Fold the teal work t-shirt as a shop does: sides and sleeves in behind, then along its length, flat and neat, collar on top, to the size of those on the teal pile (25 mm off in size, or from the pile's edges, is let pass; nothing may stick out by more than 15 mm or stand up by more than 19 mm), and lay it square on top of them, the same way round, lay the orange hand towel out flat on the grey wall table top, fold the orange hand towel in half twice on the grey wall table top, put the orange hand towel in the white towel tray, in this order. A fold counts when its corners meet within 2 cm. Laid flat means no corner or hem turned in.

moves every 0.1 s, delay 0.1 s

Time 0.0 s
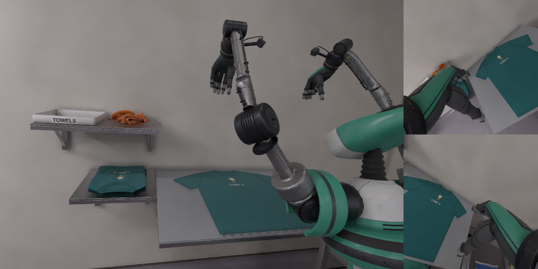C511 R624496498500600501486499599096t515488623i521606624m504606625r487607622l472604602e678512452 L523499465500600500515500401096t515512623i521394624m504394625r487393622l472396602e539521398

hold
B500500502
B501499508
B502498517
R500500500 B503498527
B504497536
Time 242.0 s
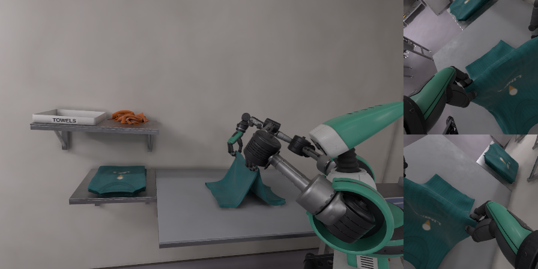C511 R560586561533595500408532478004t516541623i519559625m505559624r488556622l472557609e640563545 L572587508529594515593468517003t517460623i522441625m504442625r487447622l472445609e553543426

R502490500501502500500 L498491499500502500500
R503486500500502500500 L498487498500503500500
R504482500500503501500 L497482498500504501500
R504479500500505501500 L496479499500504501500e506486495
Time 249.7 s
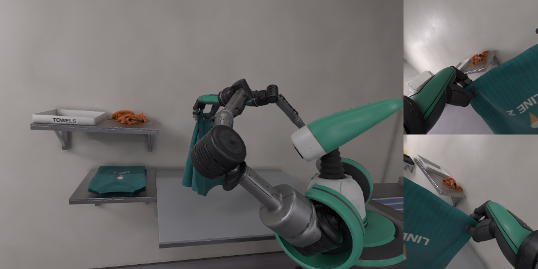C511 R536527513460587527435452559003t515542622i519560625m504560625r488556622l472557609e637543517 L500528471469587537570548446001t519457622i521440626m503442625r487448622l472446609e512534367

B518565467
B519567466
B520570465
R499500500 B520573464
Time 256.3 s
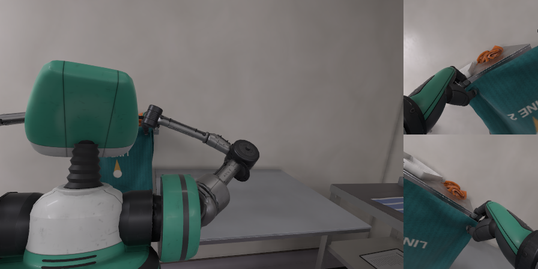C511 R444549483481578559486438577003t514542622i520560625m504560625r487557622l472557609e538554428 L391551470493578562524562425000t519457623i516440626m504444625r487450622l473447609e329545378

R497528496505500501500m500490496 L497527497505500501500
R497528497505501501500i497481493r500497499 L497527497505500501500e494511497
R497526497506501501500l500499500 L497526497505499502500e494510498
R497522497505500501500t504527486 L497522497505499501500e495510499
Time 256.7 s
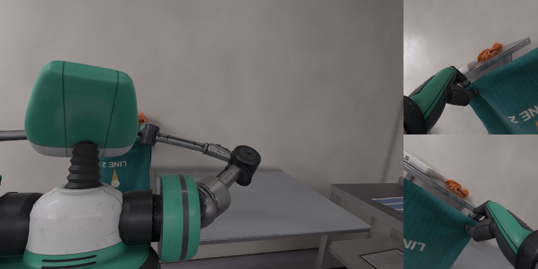C511 R443560482480573565488432572003t515542622i523560625m504561625r487557622l472557609e540559428 L390562469491573568523568430000t519457623i516440626m504444625r487450622l473447609e326551376

R498518497504500501500 L497518497504499501500e496510500
R499513498i499480492 L498512498503500500500e497507499
R499508499502500500500m501490496 L499508499e498504499
L500503500501500500500
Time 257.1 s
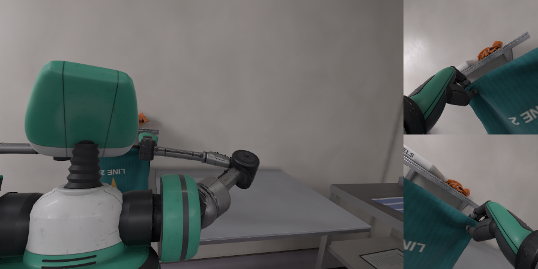C511 R442568481479569569489428568003t515542622i521560626m504560625r487556622l472556609e540562429 L389570468489569572523572435000t519456623i516440626m504444625r487450622l473447609e324555376

hold
Rr500497499
hold
hold
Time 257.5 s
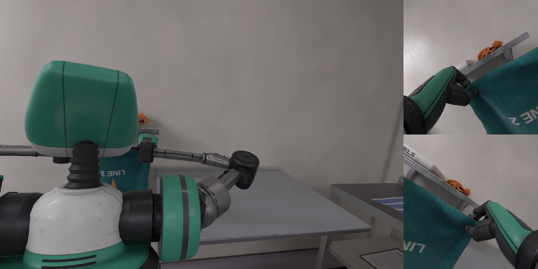C511 R441569481479568570488427567003t515542622i522560626m505561626r487556622l472556609e540563429 L389571469489568572523573435000t519456623i516440626m504444625r487450622l473447609e324555376

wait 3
B501500500
B503500500
B505500500
B507500501
B509500501
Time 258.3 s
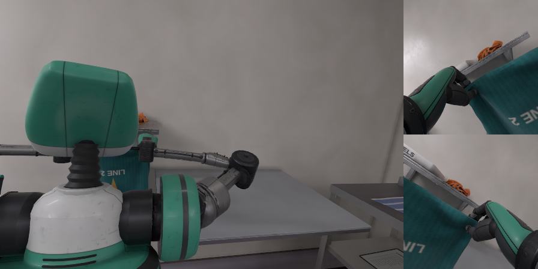C511 R441569482479568570488427567003t515542622i522560626m505561626r487556622l472556609e540563430 L388570469489568573523573435000t519456623i516440626m504444625r487450622l473447609e324555377

B510500501
B511499501
B512499501
B514499501
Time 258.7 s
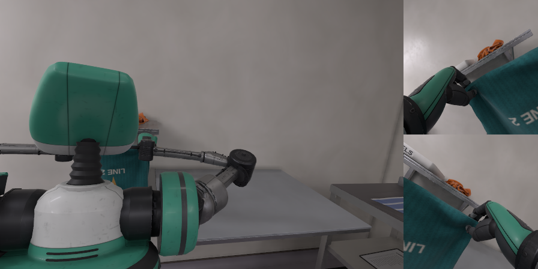C511 R440569486478568570488427567003t515542622i522560626m505561626r487555622l472556609e539563434 L387571473489568572523573435000t519456623i516440626m504444625r487450622l473447609e323555381

B515500501
B516500502
B517500501
B518499501
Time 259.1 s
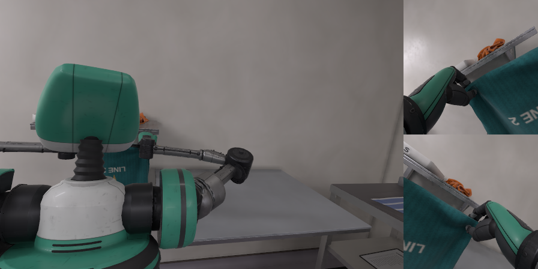C511 R438569492478568570488427567003t515542622i522560626m505561626r487555622l472556609e537563440 L385571479489568572523573435000t519456623i516440626m504444625r487450622l473447609e322555386

B518499501
B517499502
B517500502
B518500502
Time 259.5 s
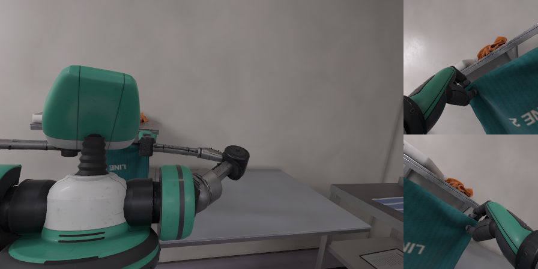C511 R436569499478568570488427567003t515542622i522560626m505561626r487555622l472556609e536563448 L384571486489568572523573435000t519456623i516440626m504444625r487450622l473447609e320555392

B518500501
B517499501
B515499501
B515499502
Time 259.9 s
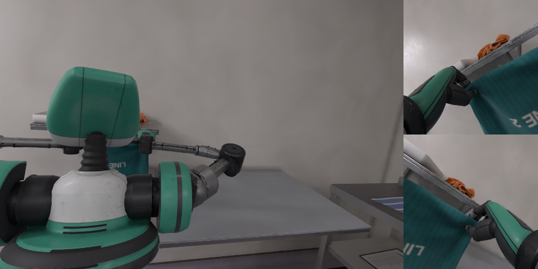C511 R434569506478568570487427567003t515542622i522560626m505561626r487555622l472556609e534563455 L381571492488568572524573435000t519456623i516440626m504444625r487450622l473447609e319555399

B514500501
B513500501
B511500501
L500499499 B509500501
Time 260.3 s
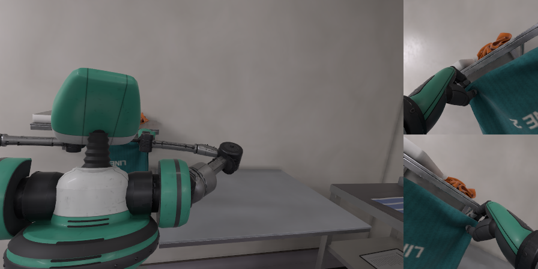C511 R432569511477568570487427567003t515542622i522560626m505561626r487555622l472556609e532563461 L380571498488568572524573435000t519456623i516440626m504444625r487450622l473447609e317555404

B508500501
B506500500
B505499500
hold
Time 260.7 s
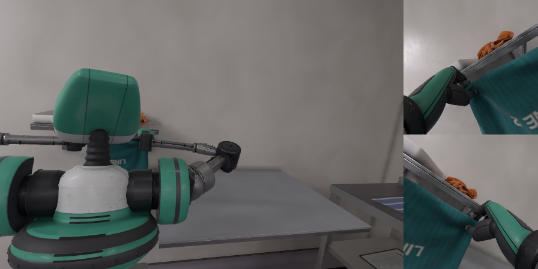C511 R431569514477568570487427567003t515542622i522560626m505561626r487555622l472556609e531563464 L379570500488568572524573436000t519456623i516440626m504444625r487450622l473447609e316555407

hold
hold
hold
hold
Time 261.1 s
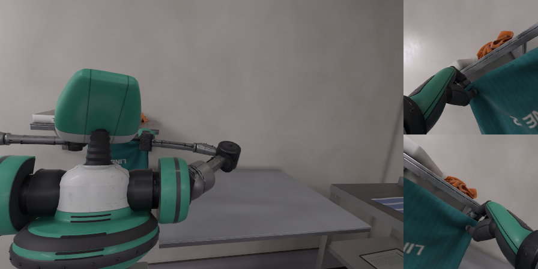C511 R432569515477568570487427567003t515542622i522560626m505561626r487555622l472556609e531563465 L379571501488568572524573436000t519456623i516440626m504444625r487450622l473447609e316555407

hold
hold
hold
R500501501 L500501501
R499503503 L499502503501500500500
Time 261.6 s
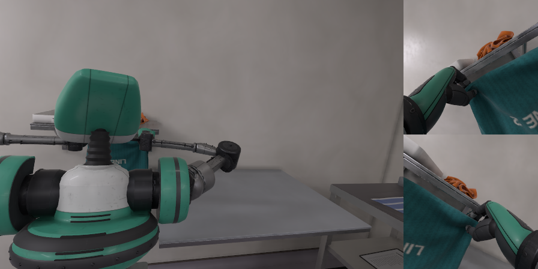C511 R431569515477568570487427567003t515542622i522560626m505561626r487555622l472556609e531563465 L379571501488568572524573436000t519456623i516440626m504444625r487450622l473447609e316555407

R498506506501500501500 L498505506
R497508509502500501500 L497508509502500501500
R496511513 L496511513502500501500
R495513516502500500500 L496513517t500473486
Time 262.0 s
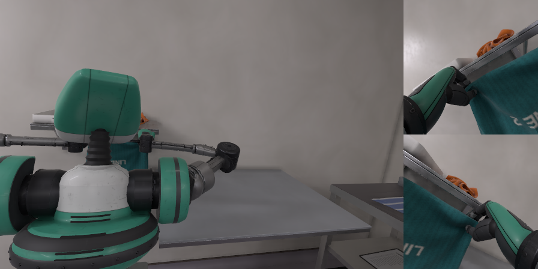C511 R431571517477567571488426566003t515542622i522560626m505561626r487555622l472556609e531564466 L378573503488567573524574437000t519456623i516440626m504444625r487450622l473447609e316556408

R495514519 L495514519501499500500
R496515519 L495515519
R496515520499500500500 L495514520500500500500m501510495e503504508
R495515519e493502505 L495513520e504502508
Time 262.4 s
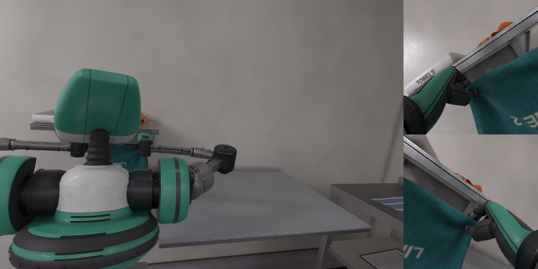C511 R429576525477566572488425565003t515542622i522560626m505561626r487555622l472556609e528567468 L376578511487566574524574438000t519456623i516440626m503444625r487450622l473447609e317559412

R495513520498500500500 L495513520499500499500
R496512519498500500500 L496513519498500499500
R496513519498500500500 L496514519497500499500
R496513519498500500500 L495512519497501499500
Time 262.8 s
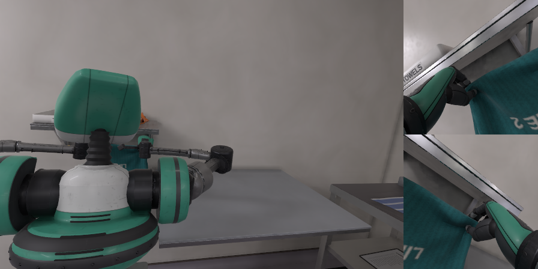C511 R426582533477568570487427567003t515542622i522560626m505561626r487555622l472556609e525568470 L374584519487568573524573436000t519456623i516440626m503444625r487450622l473447609e319561416

R496512518497500499500 L495512518497501499500
R496511517497500499500 L495511517497500499500e506499508
R496511517497500499500 L496511517497500499500
R496511517497499500500 L497510518497500499500
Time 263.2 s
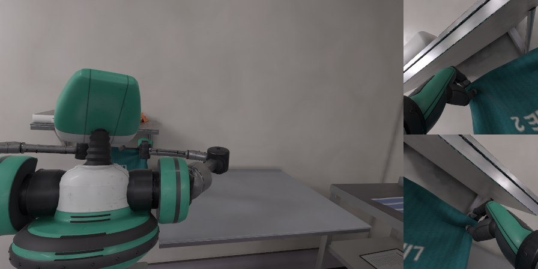C511 R425588540478571567487430570003t515542623i522560626m505561626r487555622l472556609e522570472 L371590526489571569525570433000t519456623i516440626m503444625r487450622l473447609e321562419

R497512518496500499500 L496512518497500499500
R496512518496500499500 L496511518497500499500
R496511517496500499500e490499505 L495511517496501499500
R496511517497500500500e490499505 L496511517496501499500
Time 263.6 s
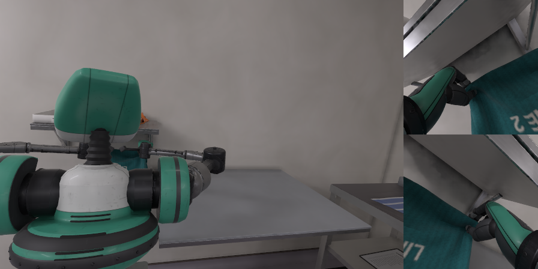C511 R423593547479575563485434574003t515542623i522560626m505561626r487555622l472556609e519571474 L370594534490574566525566429000t519456623i516440626m503444625r487450622l473447609e323563423

R496510517497500500500 L496511516497500500500
R496512517496499499500t504528486 L496511517497500500500
R496512516496499499500 L496511517496500499500e508501509
R496511516496500499500 L496511517496500499500e509498509
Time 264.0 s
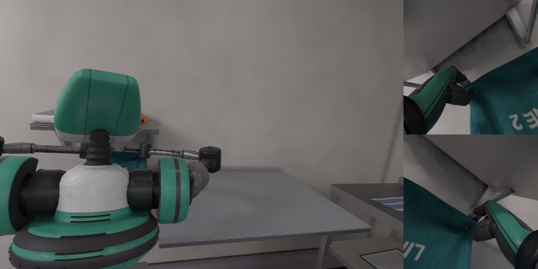C511 R421598554479578559484438577003t515542623i522560626m505560626r487555622l472556609e514571476 L368599540491578562525562426000t519456623i516440626m503444625r487450622l473447609e326564426

R496511516497500499500 L496511516496500499500
R497511517497500499500l501499500 L496512516496501499500
R497512517496500499500 L496512517496501499500
R496511516496500500500m500489496 L497511517497500499500
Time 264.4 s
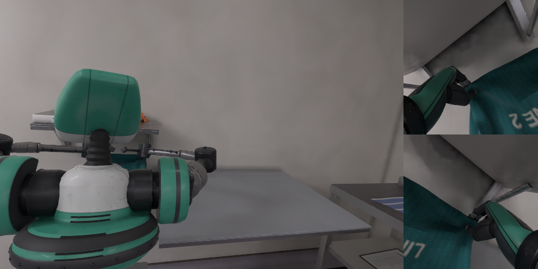C511 R419603561481582554483442580003t515542623i522560626m505561626r487555622l472555609e509573477 L366604547493582557526557422000t519457623i516440626m503444625r487450622l473447609e329565430

R496511516496500500500 L496511516497500499500
R496511516496500499500 L497512516496500499500
R496511516496500499500i498480492m500489495e483498504 L496511516496500499500
R497511516496499499500t504529485 L496511516496500499500
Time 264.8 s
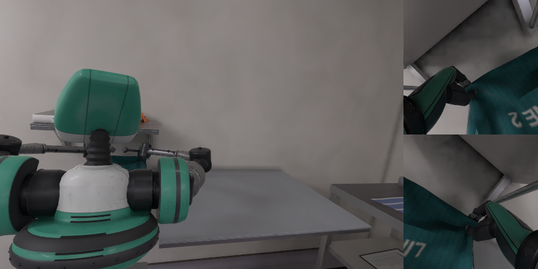C511 R417608568481585549482448583003t515542623i522559626m504560626r487555622l473555609e504574479 L364610554495585553526552419000t519457623i516440626m503444625r487450622l473447609e334567435

R496509517497499499500r501497500 L496511516496500499500
R496509516497500499500 L497509516496501499500
R497507514497500499500 L497507515497500499500
R498505512 L496505512498500499500
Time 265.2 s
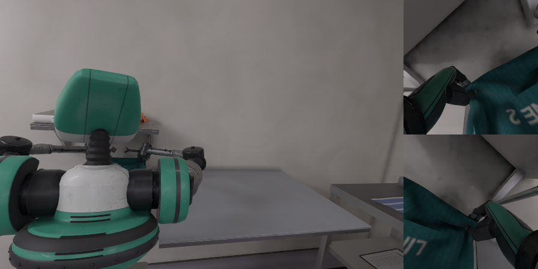C511 R415612574482588544480453586003t515541623i522559626m504560626r487555623l473555609e496574480 L363614560496588548526547416000t519457623i516440626m503444625r487450622l473447609e339569439

R498503508499500500500 L498504508e510500507
R499502505499500500500 L499501505499500500500e507498504
R500500502
hold
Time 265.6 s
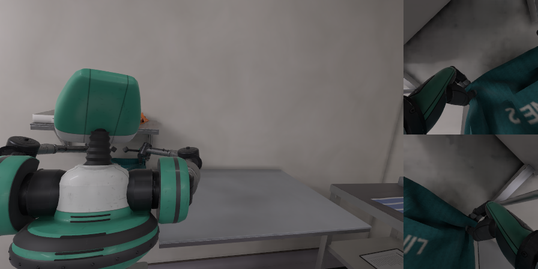C511 R415614578483589542480455587003t515541623i522559626m504560626r487555623l473555609e492575481 L362616564497589545527544414000t519457623i516440626m503444625r487450622l473447609e343569442

L500499500
hold
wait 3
R500498498 L500499498501500500500
R501496496501501500500 L501497495
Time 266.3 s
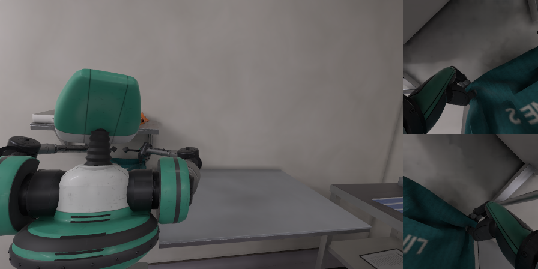C511 R415614578483589542480455587003t515541623i522559626m504560626r487555623l473555609e492575481 L362616564497589545527544414000t519457623i516440626m503444625r487450622l473447609e343569442

R502493491502501500500 L502493491503500501500
R503491487503501501500 L503490487504500501500
R504488482504500501500 L504488482504500501500
R505486478505500501500 L505485478504499501500
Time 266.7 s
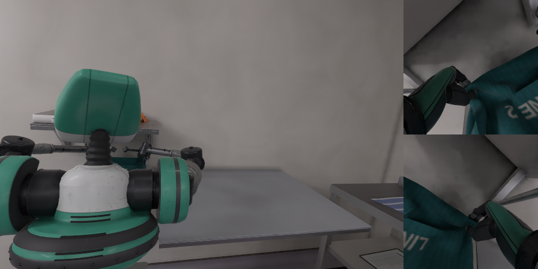C511 R416611574483588545481452586003t515541623i522559626m504560626r487555623l473555609e496574480 L363613561496587549526548416000t519457623i516440626m504445625r487450622l473447609e340568440

R505484476505500501500e523493495 L506484476505499501500e482492485
R506483476505501502500e522493494 L506483476506500501500e483492485
R506483476505501502500e520494494 L506483476506500501500
R506484475505500501500 L505483475505499501500
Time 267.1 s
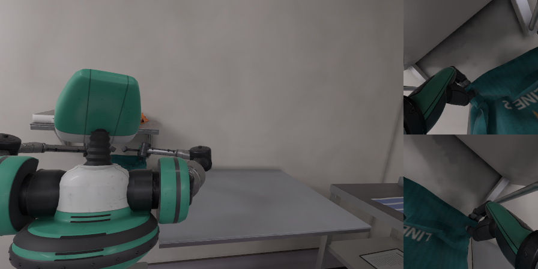C511 R418605565481583552483445582003t515541623i522559626m504560626r487555623l473555609e505572479 L365607551494583555526555420000t519457623i516440626m504445625r487450622l473447609e333566434

R505483476505500501500 L506483475505499501500
R505483476505500501500 L506483476505500501500
R505482476505500501500 L506483476505500502500
R506483476505500501500 L505483476505499502500e490493487
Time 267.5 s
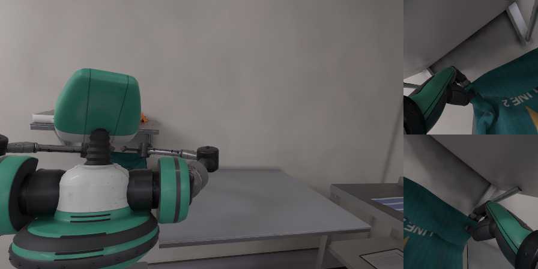C511 R420598556480579558484439578003t515542623i522559626m504560626r487555623l473555609e512571476 L368600542492579561525561425000t519457623i516440626m503444625r487450622l473447609e327564428

R506482476505501501500 L505482475505499501500
R506483475505501501500e512495494 L505483475505500501500
R505483475505500501500e511494494 L506484475505500501500
R505484475505500501500e513494493 L506483475505499501500
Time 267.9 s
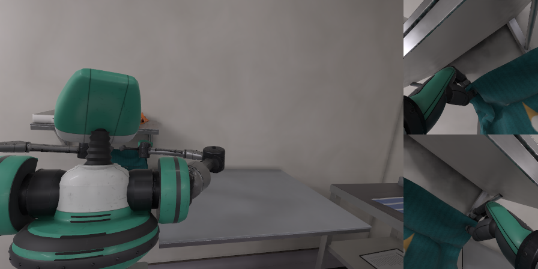C511 R423591546479574564486433573003t515542623i522559626m504560626r487555623l473555609e518570474 L370593532490574567524567430000t519456623i516440626m503444625r487450622l473447609e323562422

R506483475505500501500 L506482475505499501500
R506482474505500501500 L507483474505500501500
R506482474504501501500 L506482473504500501500l500501500e494494488
R506481473503501501500 L506482472503500501500e495492488
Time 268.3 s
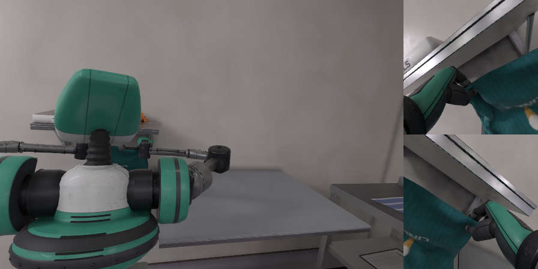C511 R425584536477569569487428568003t515542623i522560626m504560626r487555623l473555609e524568471 L373586522489568572524572435000t519456623i516440626m503444625r487450622l473447609e320561417

R506480472502500500500 L506481472503499501500
R507479472502500500500 L506480472
R506479473 L507479472
R506480474500500500500e506489493 L506479474
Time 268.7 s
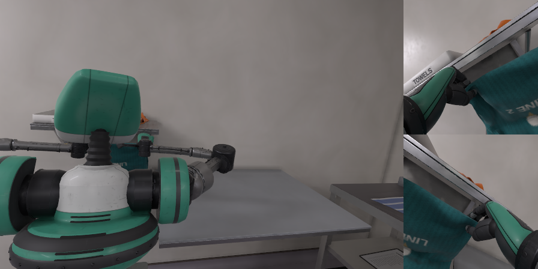C511 R428576525477566571488425566003t515542623i522560626m504560626r487555623l473555609e528566468 L376578511487566574524575438000t519456623i516440626m503444625r487450622l473448609e318559412

R505481478498500500500 L505482478499500500500
R504484483 L503485483498500500500
R502489489498500499500 L503490488
R501493493 L502493493498500500500
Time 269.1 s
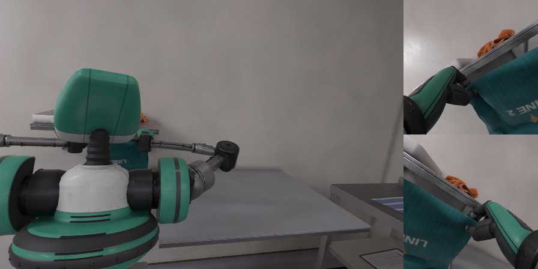C511 R430569516477567570488426567003t515542623i522560626m504560626r487555623l473555609e530563466 L378571502487567573524574437000t519456623i516440626m503444625r487450622l473448609e316556408

L501496497
hold
hold
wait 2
B496500500
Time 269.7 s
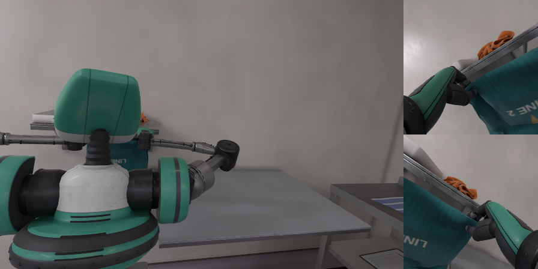C511 R431568515478568570488427567003t515542623i522560626m504560626r487555623l473555609e530562466 L378570501487568572524573436000t519456623i516440626m503444625r487450622l473448609e316555407

R501499499 B485501500
R501498498 B469501500
B457502500
B453502501
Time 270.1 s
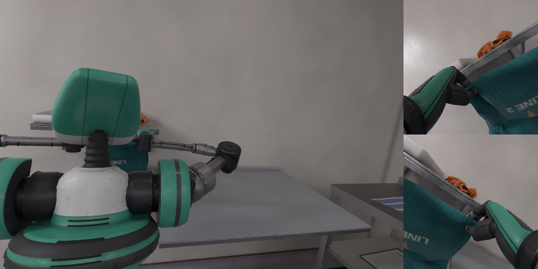C511 R432569509478569569487428568003t515542623i522560626m504560626r487555623l473555609e531562460 L380571495488569572524572435000t519456623i516440626m503444625r487450622l473448609e317555402

B460502501
B475501500
R499504506499500500500
hold
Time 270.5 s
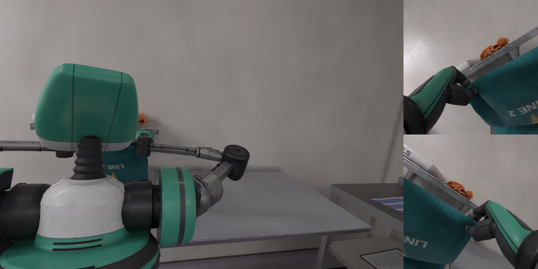C511 R436567492478568570488427567003t515542623i522560626m504560626r487555623l473555609e534562445 L383569478487567573524573436000t519456623i516440626m503444625r487450622l473448609e321555386

hold
hold
hold
hold
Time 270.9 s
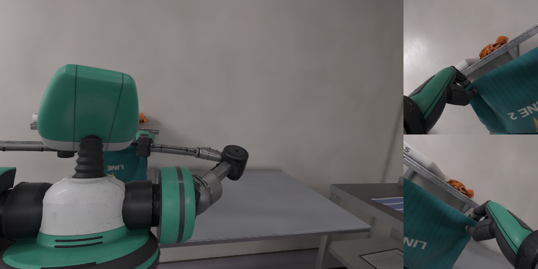C511 R435568494478568570488427567003t515542623i522560626m504560626r487555623l473555609e535562444 L383570480487568572524573436000t519456623i516440626m503444625r487450622l473448609e321555386

hold
hold
hold
hold
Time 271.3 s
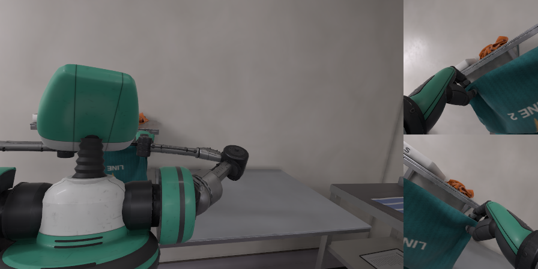C511 R435568494478568569488427568003t515542623i522560626m504560626r487555623l473555609e535562444 L383570480487568572524573436000t519456623i516440626m503444625r487450622l473448609e321555386

hold
hold
R500497499499500500500 L499497499499500499500
R499493498498499500500 L499493498498500499500
